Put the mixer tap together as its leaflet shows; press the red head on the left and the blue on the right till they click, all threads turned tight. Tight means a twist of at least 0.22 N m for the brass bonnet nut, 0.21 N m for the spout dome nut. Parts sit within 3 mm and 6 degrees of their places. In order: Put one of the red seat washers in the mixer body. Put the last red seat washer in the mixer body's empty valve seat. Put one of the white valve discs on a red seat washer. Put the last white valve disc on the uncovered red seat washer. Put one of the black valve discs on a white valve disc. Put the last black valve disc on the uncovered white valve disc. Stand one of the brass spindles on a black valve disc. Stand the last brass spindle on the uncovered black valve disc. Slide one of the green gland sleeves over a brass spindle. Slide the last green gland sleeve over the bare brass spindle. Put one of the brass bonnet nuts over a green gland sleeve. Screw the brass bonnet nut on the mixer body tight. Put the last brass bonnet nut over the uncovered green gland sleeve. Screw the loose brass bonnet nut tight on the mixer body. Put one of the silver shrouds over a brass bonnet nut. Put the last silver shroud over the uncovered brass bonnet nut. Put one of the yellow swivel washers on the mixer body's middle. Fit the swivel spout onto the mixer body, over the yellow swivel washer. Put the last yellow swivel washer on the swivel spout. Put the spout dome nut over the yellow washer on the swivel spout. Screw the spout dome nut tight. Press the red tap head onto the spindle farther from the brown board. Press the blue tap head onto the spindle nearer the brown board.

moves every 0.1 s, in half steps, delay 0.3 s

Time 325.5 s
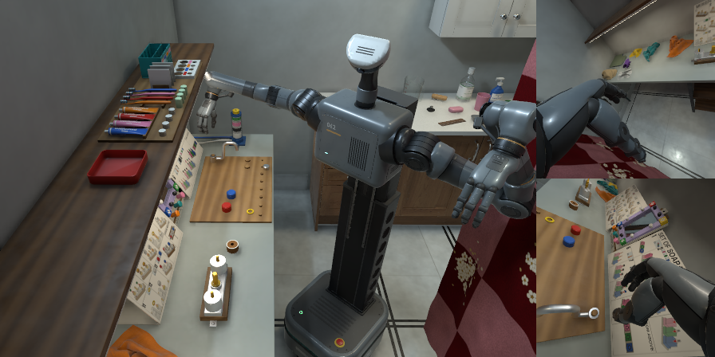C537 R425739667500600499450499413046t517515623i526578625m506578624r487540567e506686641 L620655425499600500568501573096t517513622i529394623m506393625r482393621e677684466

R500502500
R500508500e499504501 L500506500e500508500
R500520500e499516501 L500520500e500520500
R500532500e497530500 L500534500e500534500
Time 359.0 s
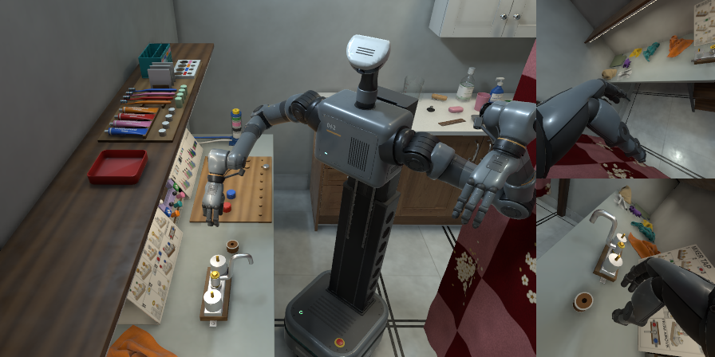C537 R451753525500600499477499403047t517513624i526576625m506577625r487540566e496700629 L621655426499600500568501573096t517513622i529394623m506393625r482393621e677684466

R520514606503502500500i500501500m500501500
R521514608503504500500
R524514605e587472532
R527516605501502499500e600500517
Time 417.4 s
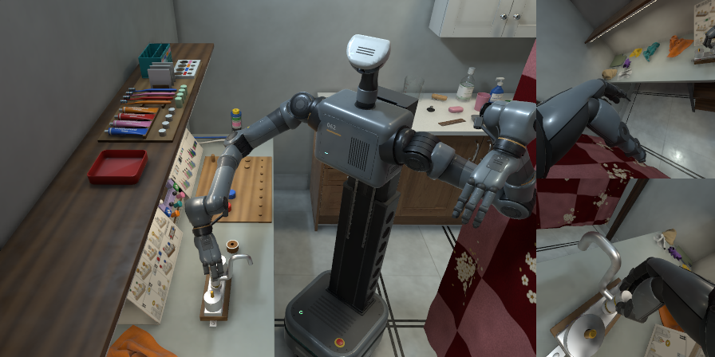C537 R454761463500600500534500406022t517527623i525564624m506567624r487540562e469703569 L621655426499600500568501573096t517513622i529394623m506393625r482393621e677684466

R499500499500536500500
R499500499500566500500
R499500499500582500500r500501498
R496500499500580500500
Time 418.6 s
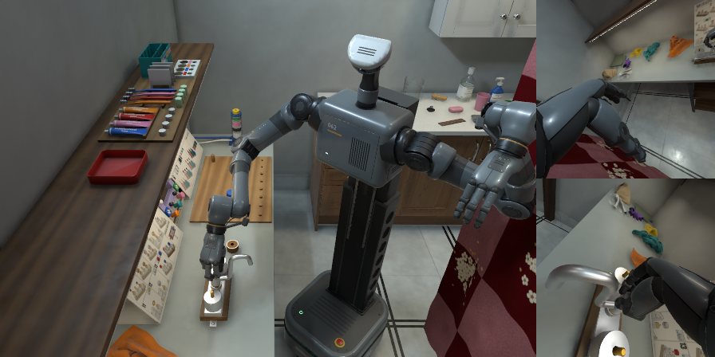C537 R456760462501600499473499404000t526546617i524556622m506566624r486543557e475712575 L621655425499600500568501573096t517513622i529394623m506393625r482393621e677684466

Rt495484505i500499499m500506501
Rt495484505i500500499m500506500
Rt495486504i500502500m500505500
Rt494483504i501506501m500506500r500499502
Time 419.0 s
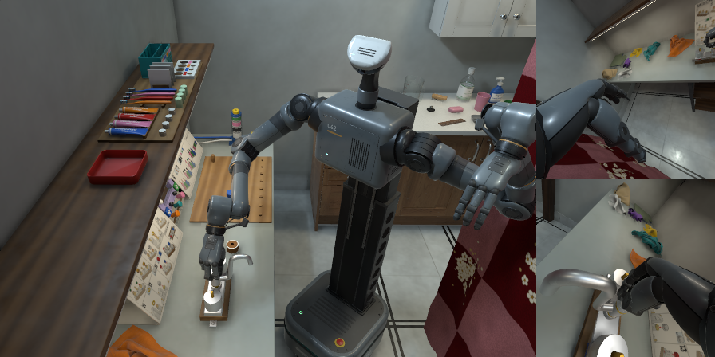C537 R456760461501600499473499404000t528547617i525559623m506566624r486543557e475711575 L621655425499600500568501573096t517513622i529394623m506393625r482393621e677684466

R490510504t491478503i501513501m500509500r500499505 L496500499
Rt489479502i501515501m500505500r500499505 L497500500
Rt492488501i501513501m500501500r500499506
R504500499t498499501i500504501m500497500r500499505 L503498503
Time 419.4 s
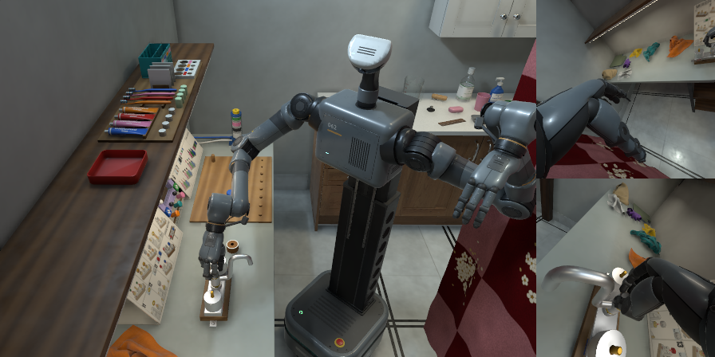C537 R455759463500600499472499404019t525532621i525563623m506572625r487542557e475711575 L621655425499600500568501573096t517513622i529394623m506393625r482393621e677684465

Rt501504500i500499500m500498500r500499504
R503498497t502505500i500496500
Rr500500501
R499498501t501497500i500503500m500504500
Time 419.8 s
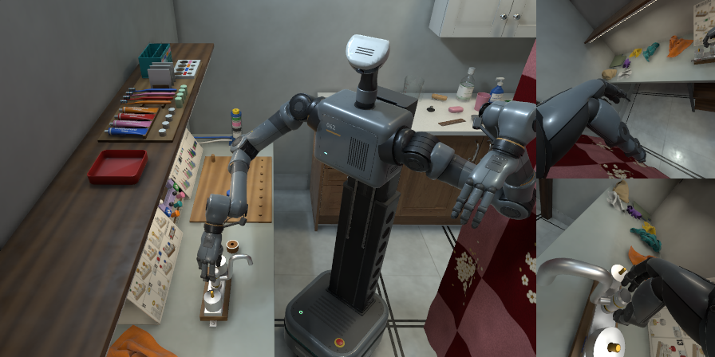C537 R454761463500600500472500404047t515514624i526579624m506576625r487541564e475711575 L620655425499600500568500573096t517513622i529394623m506393625r482393621e677684465

R497486503t500494500i501506500m500506500
R500470506 L499500501
R500456520500504500500
R498452538500508500500 L500500500
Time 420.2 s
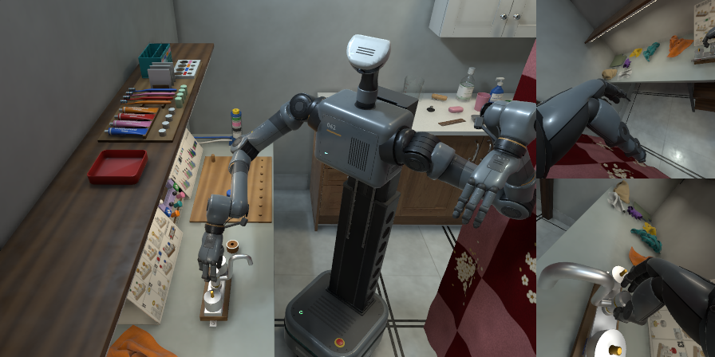C537 R454760463500600500472500404044t517517624i526577624m506577625r487540566e475711575 L621655425499600500568501573096t517513622i529394623m506393625r482393621e677684466

R498464566500514500500
R497482592501518499500
R496496605501520499500
R496504605500520500500
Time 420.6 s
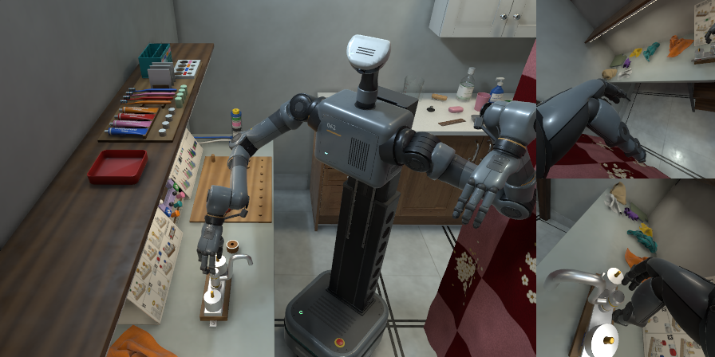C537 R454752467500600500469500405052t517512624i527581624m506581625r487540566e473709579 L621655425499600500568501573096t517513622i529394623m506393625r482393621e677684466

R494510603500520500500
R496512602501522499500
R496514602503522500500
R494516600501520501500
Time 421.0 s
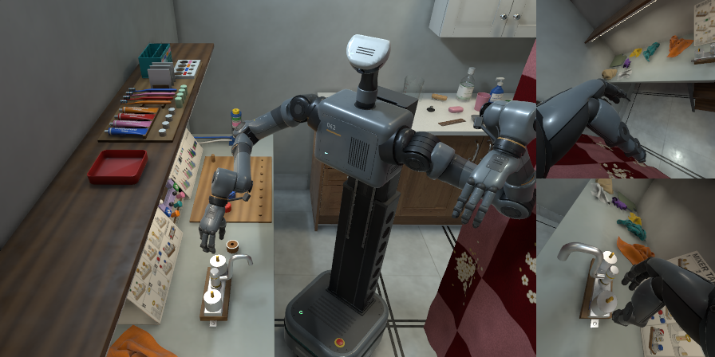C537 R453750490500600499454499411052t517512624i527581624m506581625r487540566e479706604 L621655426499600500568501573096t517513622i529394623m506393625r482393621e677684466

R494518600500520500500
R496520602501520499500
R496520602501520499500 L500500500
R497522600503522500500
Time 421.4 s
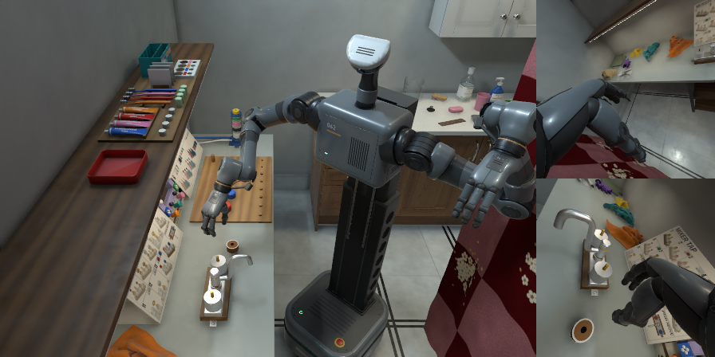C537 R452753512500600499441499419052t517512624i527581624m506581625r487540566e488699623 L621655425499600500568500573096t517513622i529394623m506393625r482393621e677684466

R499524599501522501500
R500528600500520500500
R500530600500520500500
R501532599503518500500e572482534
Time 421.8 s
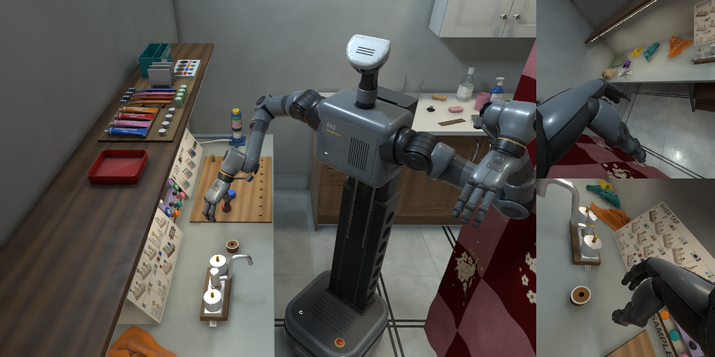C537 R451757534500600500429500430052t517512624i527581624m506581625r487540566e503694636 L621655425499600500568501573096t517513622i529394623m506393625r482393621e677684466

R504534596503518500500e569482528
R506538592500518500500e570488521
R507540579500516500500
R509538564501512501500
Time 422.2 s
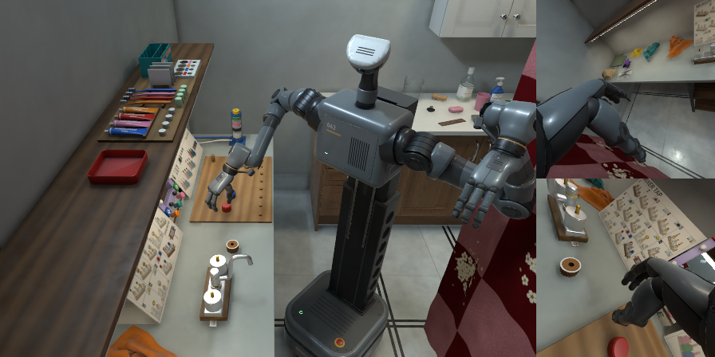C537 R451764556500600500420500440052t517512624i527581624m506581625r487540566e519690644 L621655426499600500568501573096t517513622i529394623m506393625r482393621e677684466

R507534541
R504528521500504500500
R501516507
hold
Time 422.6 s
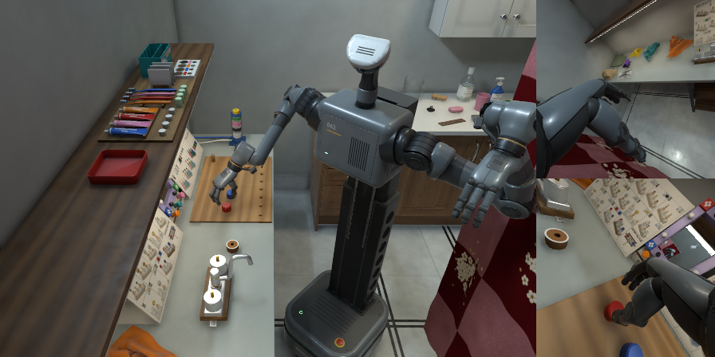C537 R453771571500600500414500448052t517512624i527581624m506581625r487540566e529690646 L621655426499600500568501573096t517513622i529394623m506393625r482393621e677684466

hold
hold
hold
hold
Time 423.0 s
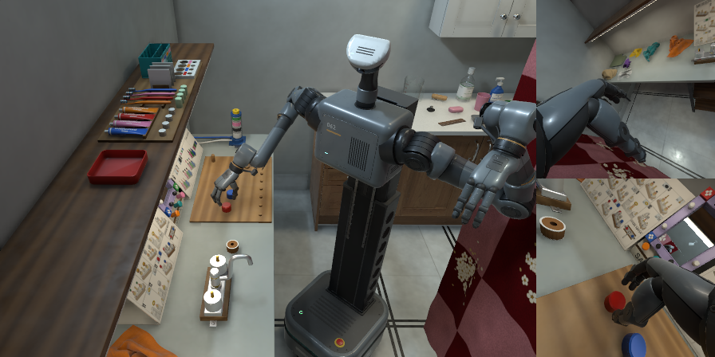C537 R453775573500600500413500450052t517512624i527581624m506581625r487540566e531691646 L621655425499600500568501573096t517513622i529394623m506393625r482393621e677684466

hold
R499506501
R497514500
R497522500
R497526500t500504500i500497500m500497500
R499528501t500507500i500495500m500495500
R499524501m500495500
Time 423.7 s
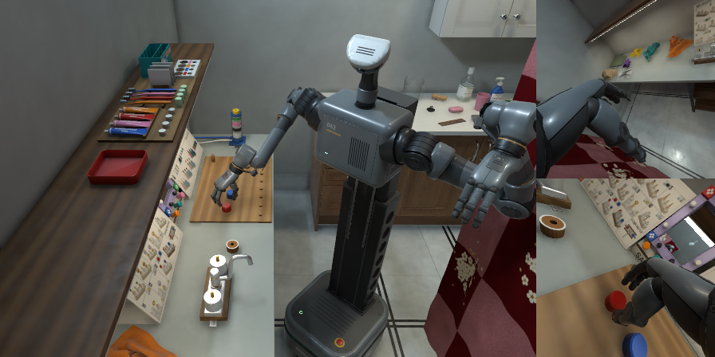C537 R453777573500600500413500450052t517512624i527581624m506581625r487540566e531693645 L621655425499600500568501573096t517513622i529394623m506393625r482393621e677684466

R500516500t500505500i500495500m500495500
R500510500t500499500i500499500m500499500
R500506500t501511498i500495499m500495498r500500499
R500502500t503528493i499486498m500487496r500500497
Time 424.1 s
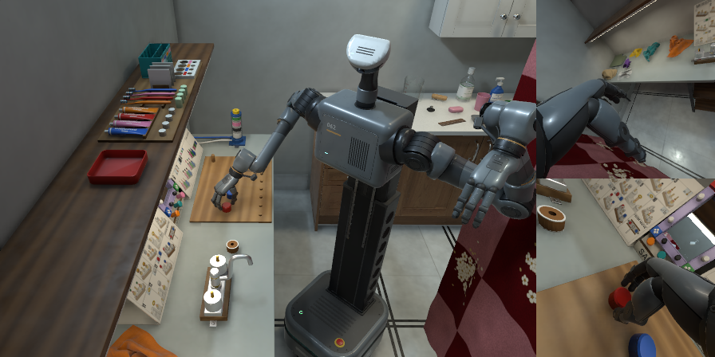C537 R453782574500600500413500450041t517518624i526577624m506576625r487540566e531697643 L621655425499600500568501573096t517513622i529394623m506393625r482393621e677684466

Rt505543483i498478495m500479493
Rt505542481i498476493m500479492r500500497
Rt506544480i498473492m500477492r500500497
Rm500477491
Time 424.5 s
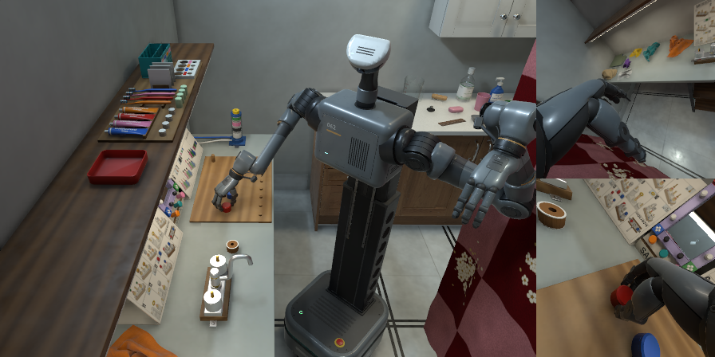C537 R453783574500600500413500450034t517523623i526574624m506573623r487540565e531697643 L621655425499600500568501573096t517513622i529394623m506393625r482393621e677684466

Rr500500497
Rt507545479
Rr500501497
hold
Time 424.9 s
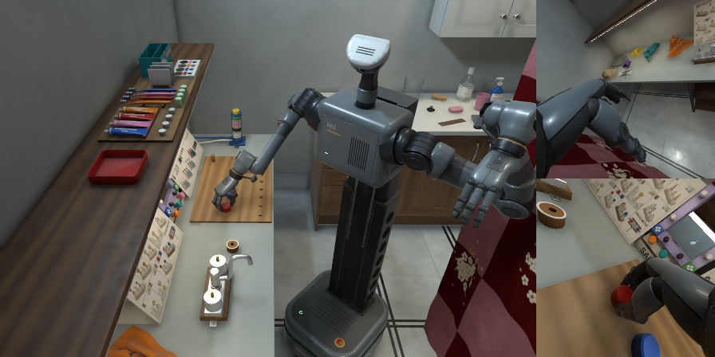C537 R453783574500600500413500450032t516524623i526573625m506571624r487540561e531697643 L621655425499600500568501573096t517513622i529394623m506393625r482393621e677684466

R500498500
R500490500r500501499
R500480497
R497472483500498500500
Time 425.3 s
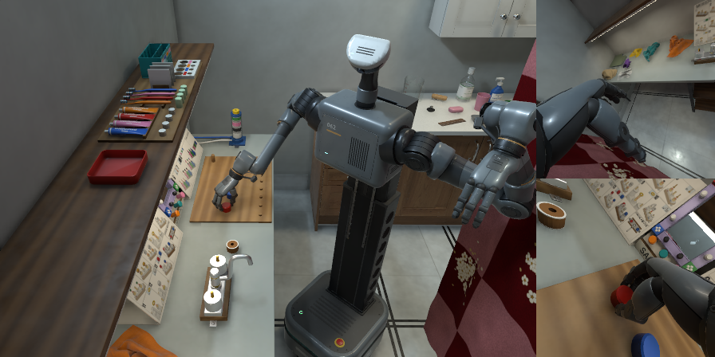C537 R453783574500600500413500450032t516524623i526573625m506571624r487541558e531697643 L621655425499600500568501573096t517513622i529394623m506393625r482393621e677684466

R496468465501496499500
R492466440500494500500
R488464422500492500500
R488464411500492500500e435516479
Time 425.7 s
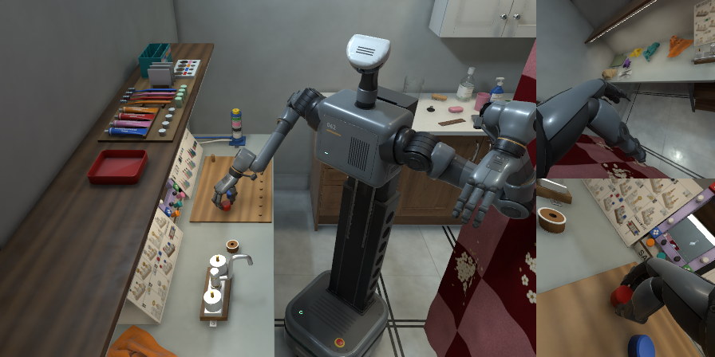C537 R452779571500600500414500449032t516524623i526573625m506571624r487542557e529695644 L621655426499600500568501573096t517513622i529394623m506393625r482393621e677684466

R489462405500490500500e428520472
R489464402500490500500e430526465
R490466401499490499500
R493466401499490499500
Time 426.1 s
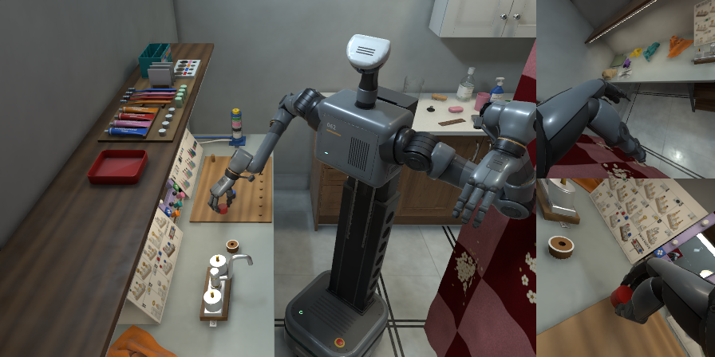C537 R450771554500600500417500444032t516524623i526573625m506571624r487542557e516699639 L621655425499600500568501573096t517513622i529394623m506393625r482393621e677684466

R493466401500488500500
R493468401500488500500
R493470401500490500500
R494470400499490499500
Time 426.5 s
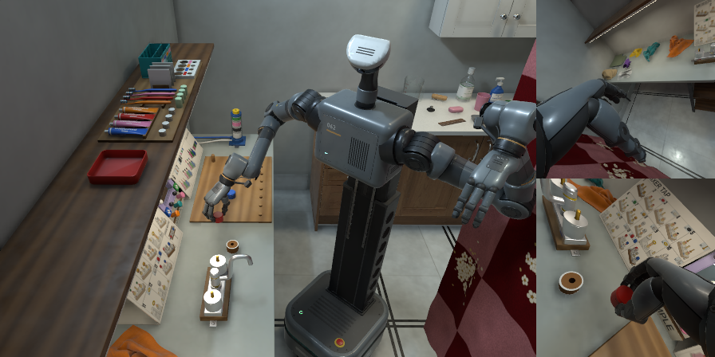C537 R449765535500600500421500439032t516524623i526573625m506571624r487542557e505704632 L621655425499600500568501573096t517513622i529394623m506393625r482393621e677684466

R497468400499488499500
R497470400499488501500
R499472398499490501500
R501474398500488500500
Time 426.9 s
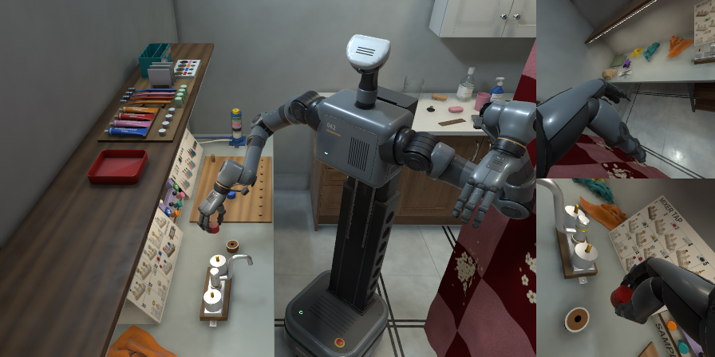C537 R447757511501600501427501432032t516524623i526573625m506571624r487542557e489711612 L621655425499600500568501573096t517513622i529394623m506393625r482393621e677684466

R501474398500488500500
R503476400497488500500
R504478398497488500500
R504480398499488501500
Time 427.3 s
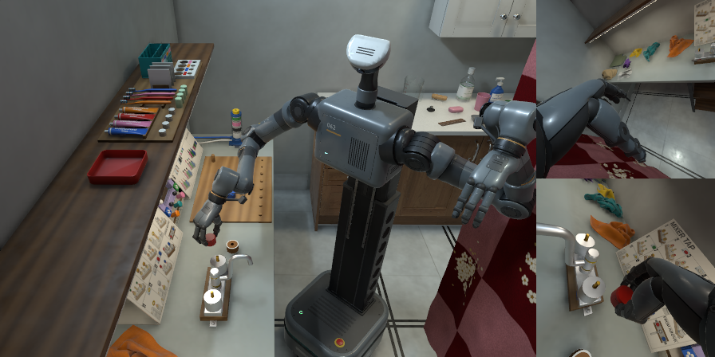C537 R447752492500600501432501427032t516524623i526573625m506571624r487542557e482714597 L621655425499600500568501573096t517513622i529394623m506393625r482393621e677684466

R507484398500488500500
R510494398500488500500
R510502401499488501500
R510516415497490500500
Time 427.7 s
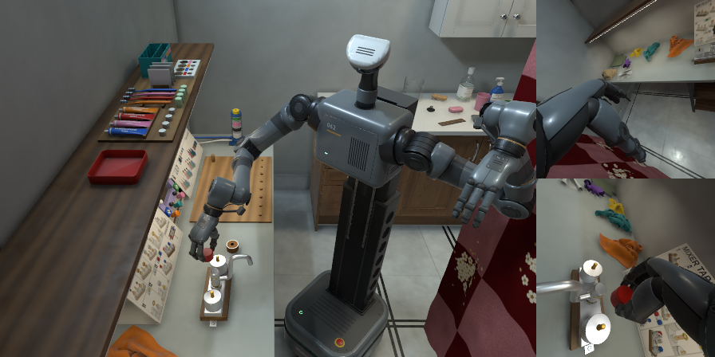C537 R448747467500600501440501420032t516524623i526573625m506571624r487542557e477714571 L621655425499600500568501573096t517513622i529394623m506393625r482393621e677684466

R508528436497492500500
R505532465
R500530486
R500518497
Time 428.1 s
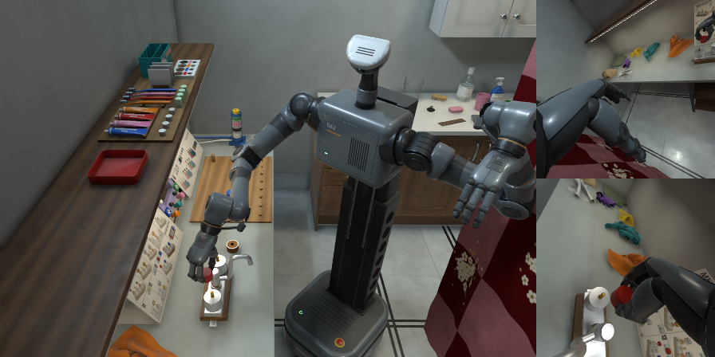C537 R450749447501600501447501415032t516524623i526573625m506571624r487542557e478711554 L621655425499600500568501573096t517513622i529394623m506393625r482393621e677684466

R500506500500500500500
hold
hold
Rt508545478r500501499
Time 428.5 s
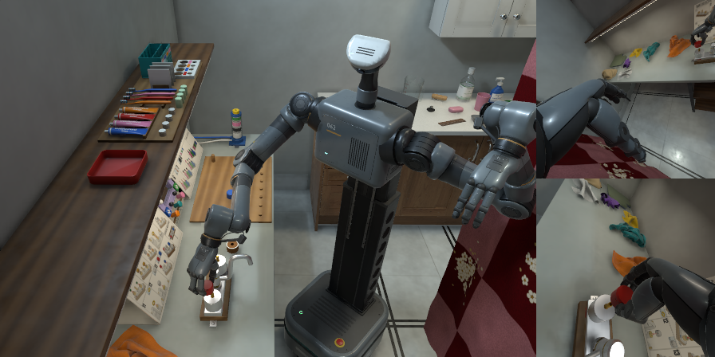C537 R451754443500600500448500415032t516524623i526573625m506571624r487542557e479712552 L621655425499600500568501573096t517513622i529394623m506393625r482393621e677684466

hold
R500500503
hold
hold
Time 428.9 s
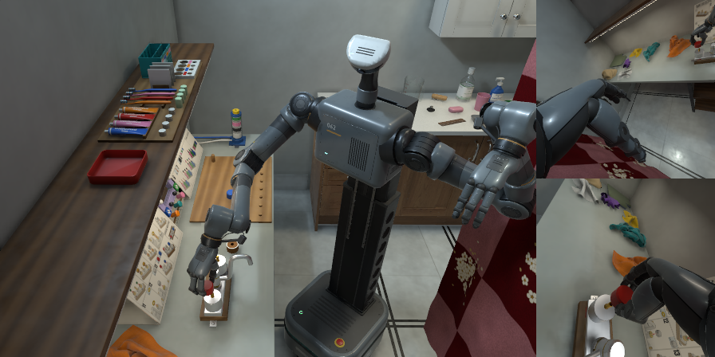C537 R451754443500600500448500415032t517524623i526573625m506571624r486543556e479712552 L621655425499600500568501573096t517513622i529394623m506393625r482393621e677684466

hold
R506502503499500501500
R511504506497500500500
R514510509497500500500
R513512507496500501500
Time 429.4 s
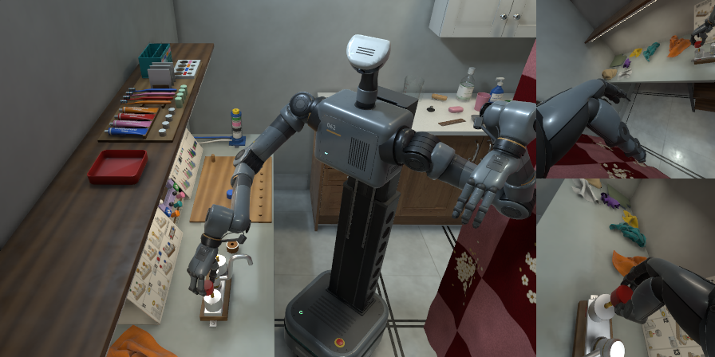C537 R451754443500600500448500415032t517524623i526574625m506571624r486543556e479713553 L621655425499600500568501573096t517513622i529394623m506393625r482393621e677684466

R507514504
R501512501
R501510499
R501512499
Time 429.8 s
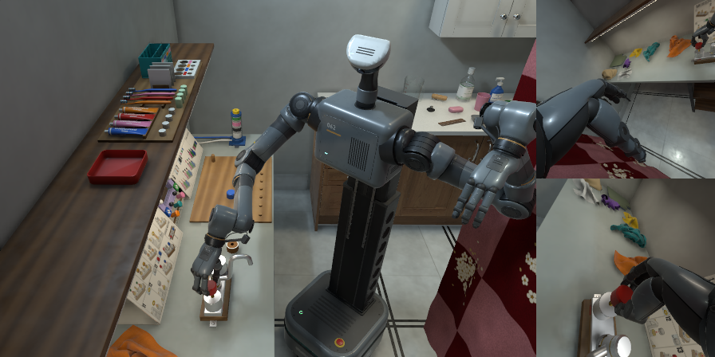C537 R453756445499600498448498415032t517524623i526574625m506571624r486543556e481715556 L621655425499600500568501573096t517513622i529394623m506393625r482393621e677684466

R500512500
R499516501
R499520501e499498501
R500520500e499498501
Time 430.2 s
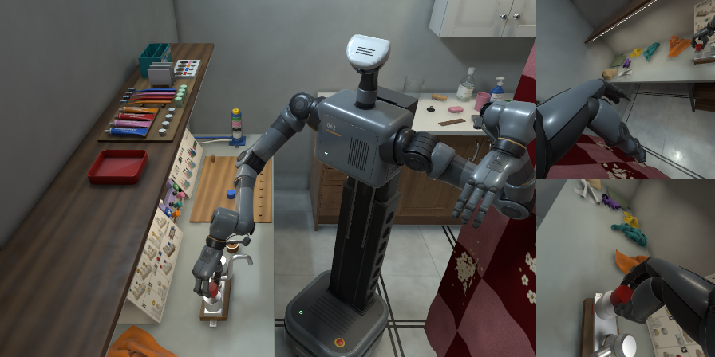C537 R454758445499600497448497415032t517524623i526573625m506571624r486543556e481715556 L621655425499600500568501573096t517513622i529394623m506393625r482393621e677684466

R499524501
R497524500
R497524500
R497528500
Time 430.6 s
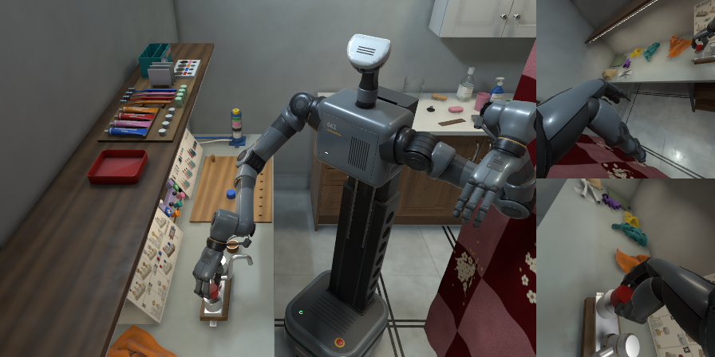C537 R454761445499600497448497415031t517524623i526573625m506571624r486543556e481715556 L621655426499600500568501573096t517513622i529394623m506393625r482393621e677684466

R497534500
R497538500t506545478i498475492
hold
R497528500
